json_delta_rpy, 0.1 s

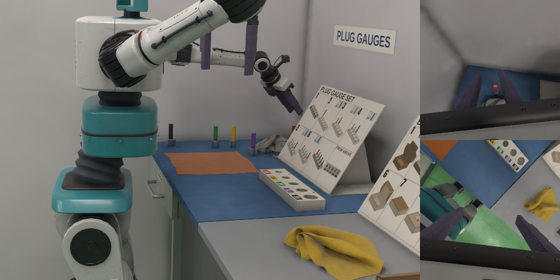R 300 -120 1198, 0 0 -100, 64 -77 0, 128. L 701 581 964, 63 27 -73, 40 -92 0, 42. Base. Camera 42 -1530 1350, 15 96 -23, 99 -15 3

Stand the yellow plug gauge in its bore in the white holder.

{"left": {"position": {"x": 3.1, "y": -0.9, "z": -11.7}}}
